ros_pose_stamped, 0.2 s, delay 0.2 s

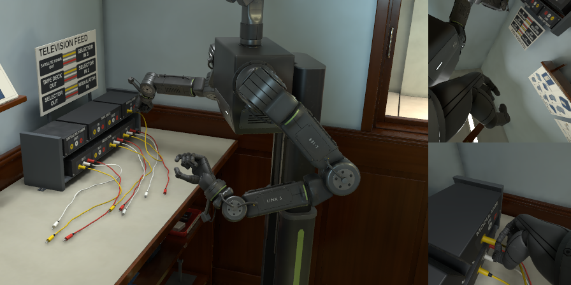R 326 -752 141, 55 -13 -83, -49 -85 -19, 0, tips 13 31 91, 16 45 92, 6 38 53, -8 34 48, -18 34 43. L 284 156 292, 91 3 41, 17 89 -43, 11, tips 14 -23 91, 14 -56 92, 6 -37 63, -8 -34 56, -18 -33 50. Base. Camera 481 1547 892, -20 -91 -36, -98 20 3
right_pose: {position: {x: 0.3262, y: -0.7518, z: 0.1414}, orientation: {x: -0.917, y: 0.271, z: -0.294, w: 0.017}}
right_gripper: {position: 0.0000}
right_thumb: {thumb_x: 0.0134, thumb_y: 0.0305, thumb_z: 0.0908}
right_index: {index_x: 0.0156, index_y: 0.0445, index_z: 0.0924}
right_middle: {middle_x: 0.0056, middle_y: 0.0377, middle_z: 0.0530}
right_ring: {ring_x: -0.0083, ring_y: 0.0342, ring_z: 0.0483}
right_little: {little_x: -0.0180, little_y: 0.0341, little_z: 0.0434}
left_pose: {position: {x: 0.2840, y: 0.1560, z: 0.2918}, orientation: {x: -0.141, y: 0.524, z: -0.194, w: 0.817}}
left_gripper: {position: 0.0106}
left_thumb: {thumb_x: 0.0143, thumb_y: -0.0231, thumb_z: 0.0907}
left_index: {index_x: 0.0143, index_y: -0.0557, index_z: 0.0921}
left_middle: {middle_x: 0.0056, middle_y: -0.0369, middle_z: 0.0626}
left_ring: {ring_x: -0.0083, ring_y: -0.0339, ring_z: 0.0557}
left_little: {little_x: -0.0180, little_y: -0.0330, little_z: 0.0502}
base: {forward: 0.0000, left: 0.0000, turn_left: 0.000}

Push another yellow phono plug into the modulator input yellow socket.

right_pose: {position: {x: 0.3264, y: -0.7516, z: 0.1408}, orientation: {x: -0.917, y: 0.269, z: -0.296, w: 0.018}}
right_gripper: {position: 0.0001}
right_thumb: {thumb_x: 0.0155, thumb_y: 0.0345, thumb_z: 0.0879}
right_index: {index_x: 0.0166, index_y: 0.0435, index_z: 0.0884}
right_middle: {middle_x: 0.0056, middle_y: 0.0367, middle_z: 0.0590}
right_ring: {ring_x: -0.0082, ring_y: 0.0357, ring_z: 0.0518}
right_little: {little_x: -0.0182, little_y: 0.0336, little_z: 0.0449}
left_pose: {position: {x: 0.2853, y: 0.1546, z: 0.2915}, orientation: {x: -0.142, y: 0.525, z: -0.194, w: 0.817}}
left_thumb: {thumb_x: 0.0144, thumb_y: -0.0225, thumb_z: 0.0907}
left_index: {index_x: 0.0143, index_y: -0.0555, index_z: 0.0920}
left_middle: {middle_x: 0.0055, middle_y: -0.0369, middle_z: 0.0627}
left_ring: {ring_x: -0.0085, ring_y: -0.0341, ring_z: 0.0549}
left_little: {little_x: -0.0174, little_y: -0.0331, little_z: 0.0496}
base: {forward: 0.0001, left: -0.0001, turn_left: 0.001}
